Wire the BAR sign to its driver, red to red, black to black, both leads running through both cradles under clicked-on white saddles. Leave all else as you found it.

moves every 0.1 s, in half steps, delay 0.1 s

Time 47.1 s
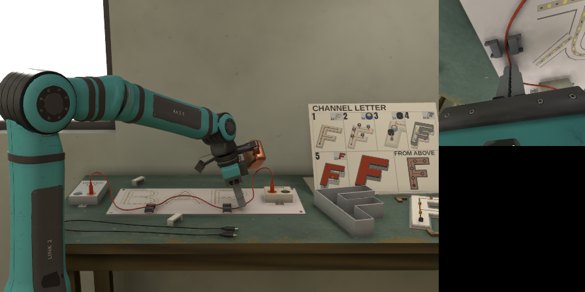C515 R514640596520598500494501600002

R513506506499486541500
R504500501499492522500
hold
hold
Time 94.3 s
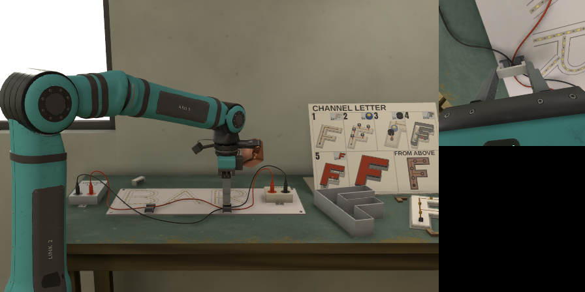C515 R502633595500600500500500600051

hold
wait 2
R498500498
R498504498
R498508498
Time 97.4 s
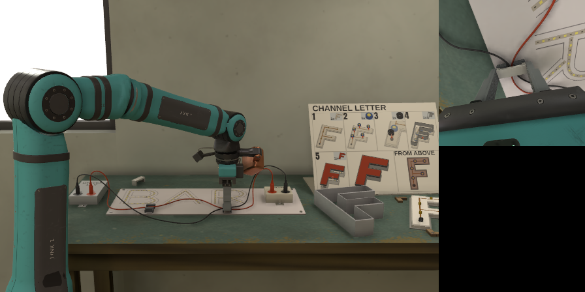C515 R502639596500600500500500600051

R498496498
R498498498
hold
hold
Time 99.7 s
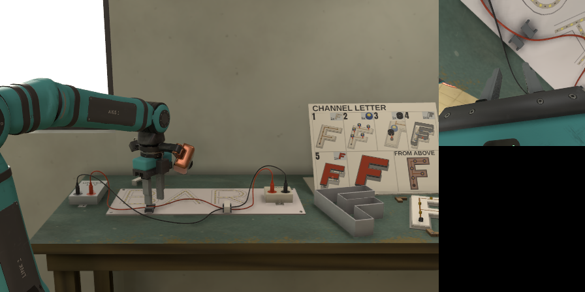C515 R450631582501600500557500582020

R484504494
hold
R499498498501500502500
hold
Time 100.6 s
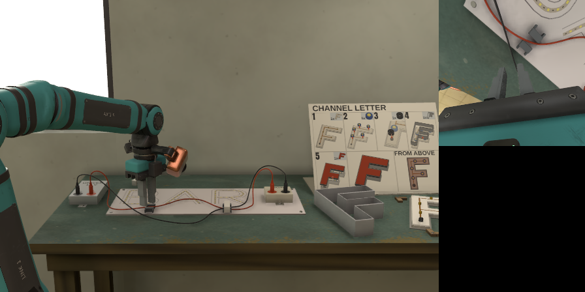C515 R448633581500600500558500581021

R517532496500494500500
R513534498
R508532497
R503522498
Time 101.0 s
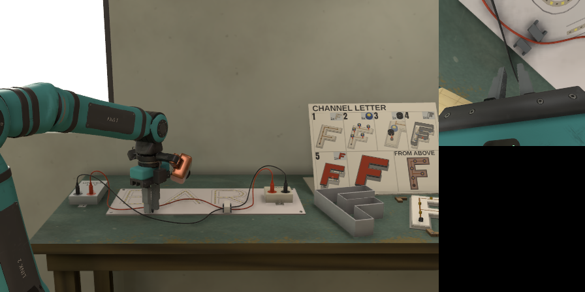C515 R451638581500600500556500583021

R501514497
R499506498
hold
hold
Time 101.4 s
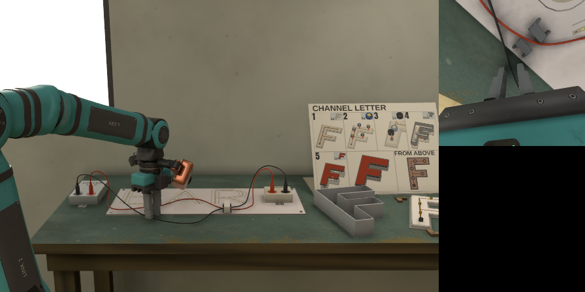C515 R451641581500600500556500583021

R499498498502500499479
hold
hold
hold
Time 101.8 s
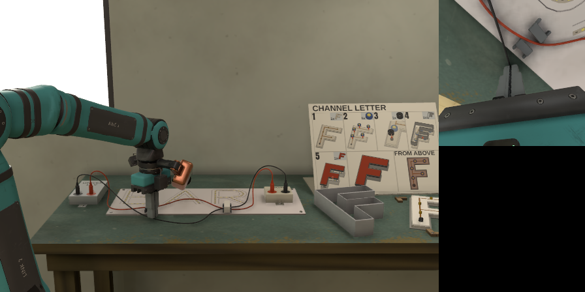C515 R451641581500600500556499583000

hold
hold
R499498498500500500515
hold
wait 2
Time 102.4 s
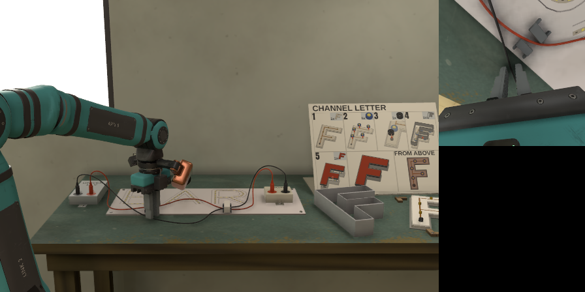C515 R451641581500600500556500583015

R501500497
R499502498
R498504497
R498504497
R498502497
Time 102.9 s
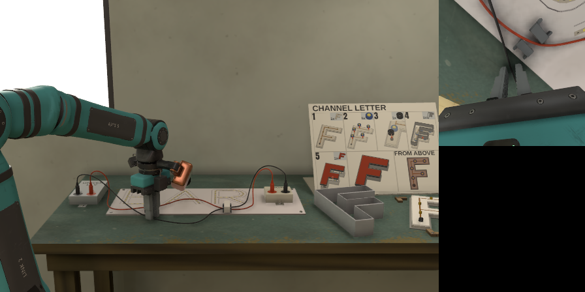C515 R451642581500600500556500583015

R499500498
R499500498500500500485
hold
hold
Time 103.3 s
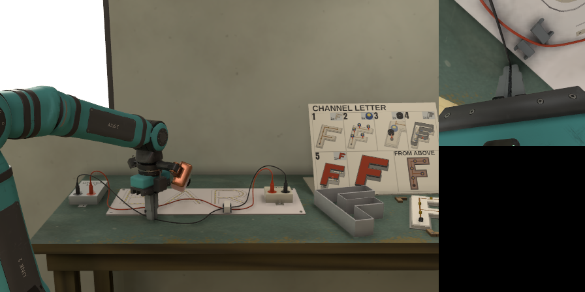C515 R450643581500600500556500583002

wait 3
R500490500504494507500
R500480500510488515500
R502468511518478531500
R505462521524470545500
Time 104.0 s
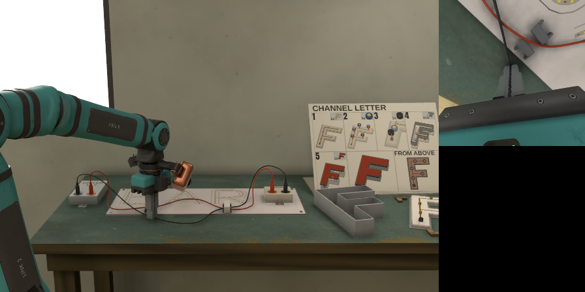C515 R450641581495600503552500585002

R509470546525464554500
R513480564523462558500
R506492569520466554500
R496496561516472545500
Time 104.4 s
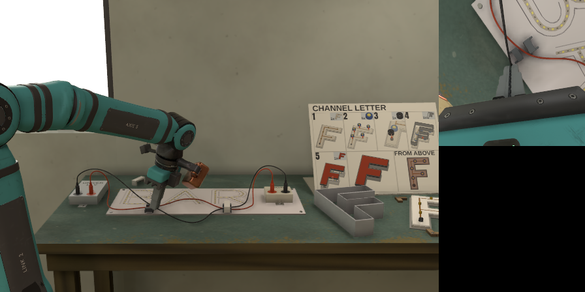C515 R452636590462592512532501595002

R477498539511482529500
R460500520504490516500
R449500506
R445500501499500499500
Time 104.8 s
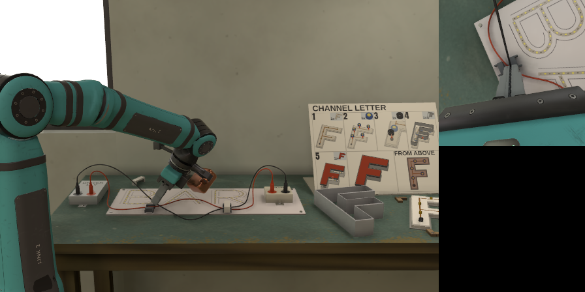C515 R448636597445583512522500598002

R449502503497504489500
R455502505496508476500
R465506507491514459500
R473508509484518446500
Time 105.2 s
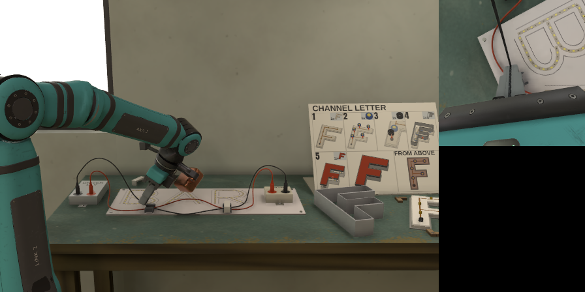C515 R439637598453588512524500597002

R480510510481522439500
R486510511479522439500
R490506510484516450500
R493504507488512465500
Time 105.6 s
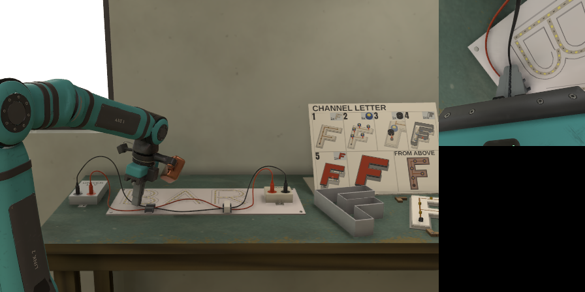C515 R436639600488599504537501593002

R495500503492506481500
hold
hold
hold
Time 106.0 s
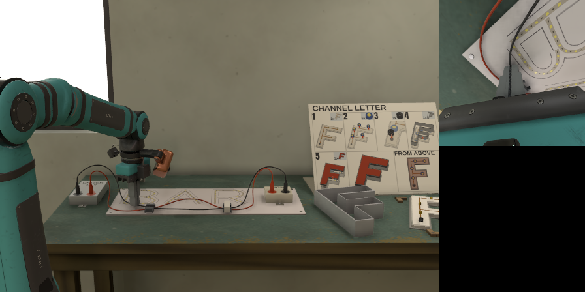C515 R435640600500600500540500592002

hold
R504498500500520500540
R507498501500542500540
R509498505501556502540
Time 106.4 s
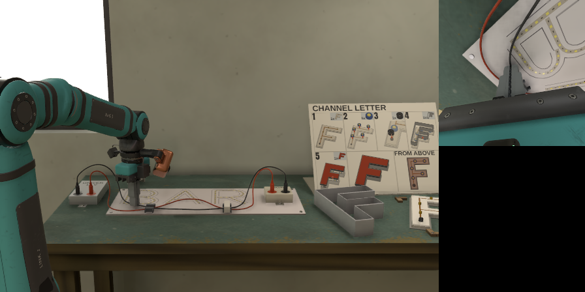C515 R436640601500600500546500589015

R508498502503556501521
R506498501502540499500
hold
hold
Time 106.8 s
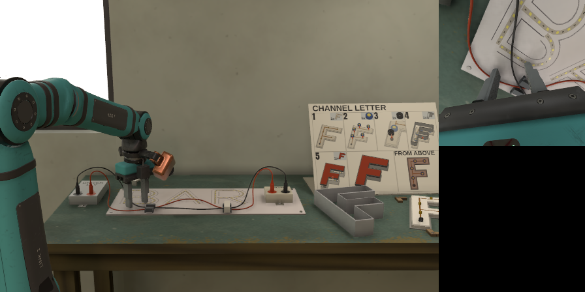C515 R437640601500600501570500571046

hold
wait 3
R503492497
R504484496
R507468496
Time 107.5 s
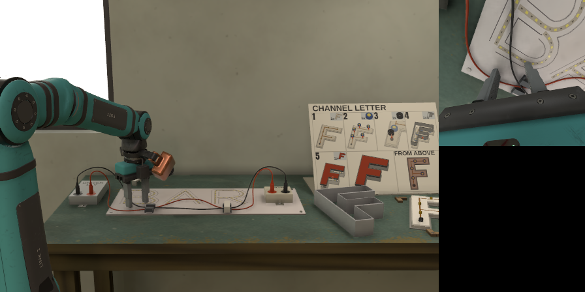C515 R437639601500600500571500571046

R510456501501498501500
R513448527501494504500
R514448559503490506500
R512460596504486507500
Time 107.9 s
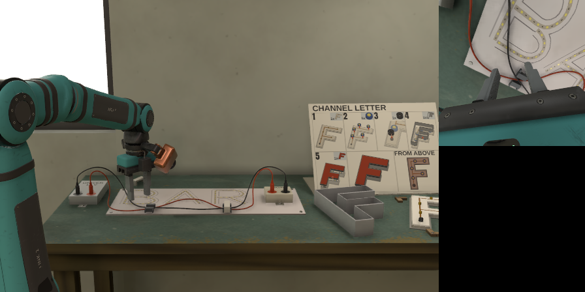C515 R439632604499600501569500572046

R508474622507482507500
R501488636507480507500
R495496640508480509500
R480502638508480509500
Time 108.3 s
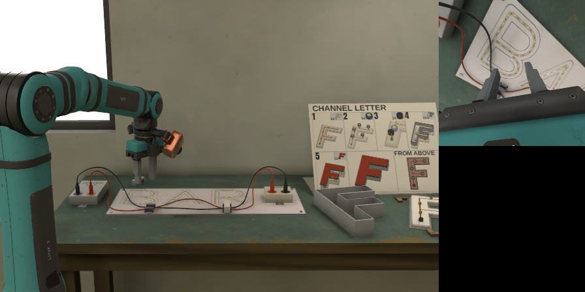C515 R440628625494600504561501579046

R467506631508480509500
R451508623508480509500
R444510610506482510522
R449508586505486509500
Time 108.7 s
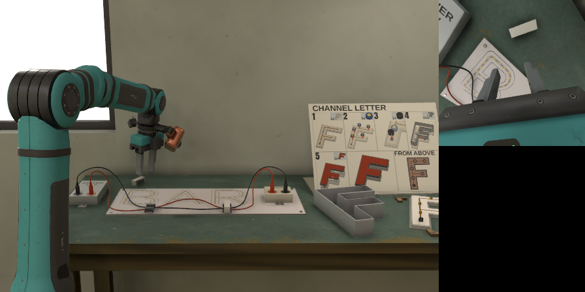C515 R435629649488599507551500586047

R462506559504490505500
R478502530
hold
R498498501501500502500
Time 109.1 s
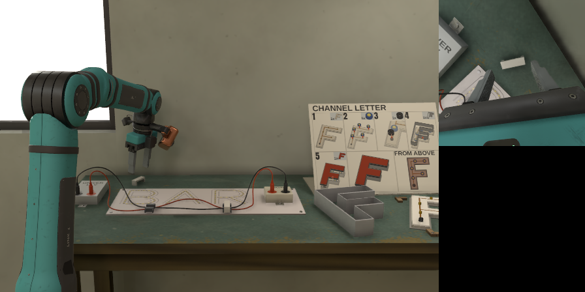C515 R428630659485599507545500589068

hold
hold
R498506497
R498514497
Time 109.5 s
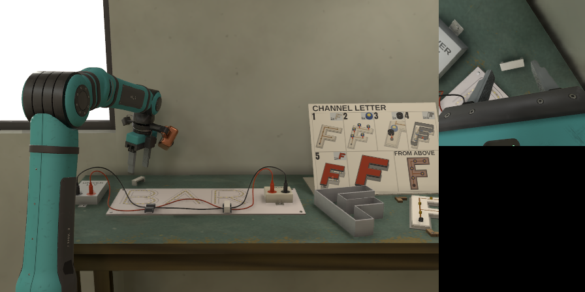C515 R428630659484598508545501589068

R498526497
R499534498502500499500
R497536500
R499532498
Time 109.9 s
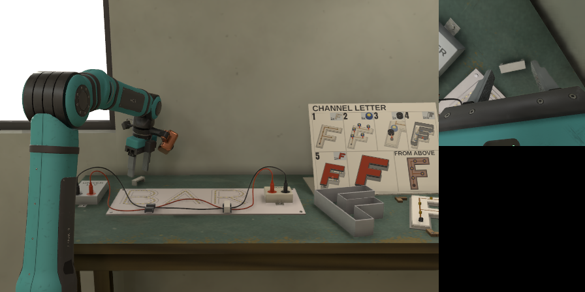C515 R428636659484598508545500589068

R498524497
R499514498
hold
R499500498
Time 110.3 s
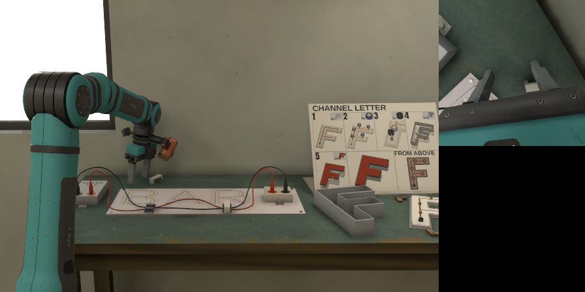C515 R428640659485598508545500589068

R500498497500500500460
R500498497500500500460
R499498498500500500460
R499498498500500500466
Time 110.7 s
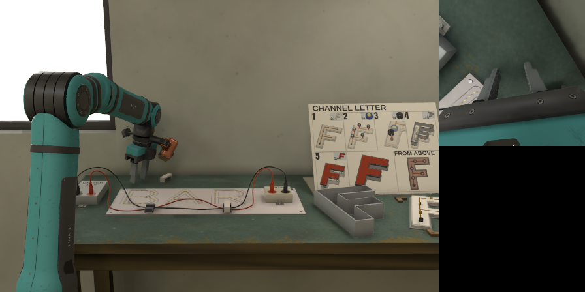C515 R428640659484598508545500589024

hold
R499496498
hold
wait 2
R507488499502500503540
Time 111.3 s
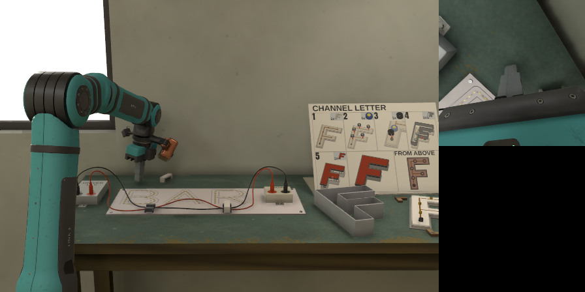C515 R428640659484598508545500589000

R517476502505500506540
R539462510507500512540
R559454521508500516538
R583458532510502521500
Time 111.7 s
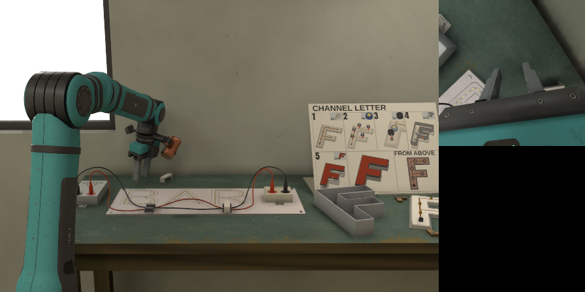C515 R432636660480597511545500589058

R593466537510502520500
R583478530508502517500
R562484522508500512500
R533492511
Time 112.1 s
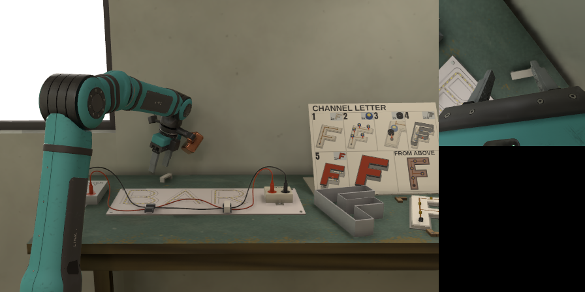C515 R448631666469594516546500589067

hold
hold
hold
R497504500
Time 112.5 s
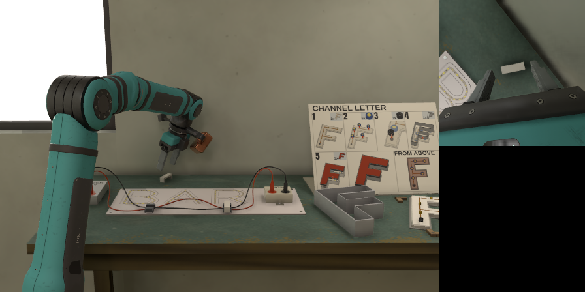C515 R451630668467593517546500589067

R497514500
R496526499
R494534498
R494536498
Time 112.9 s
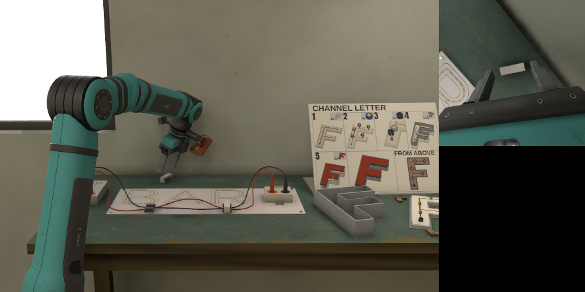C515 R450634668467593517546500589067

R496532499
R498522499
R498514499
hold
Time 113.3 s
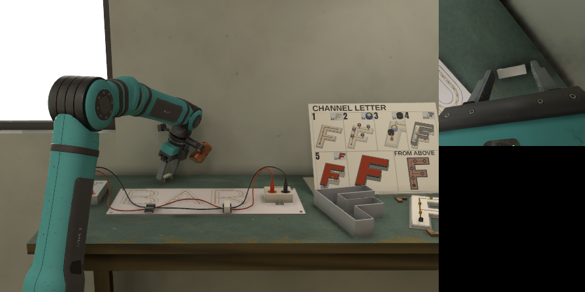C515 R450640668467593517546500589067

hold
hold
R497496497500500500460
R497496497500500500460
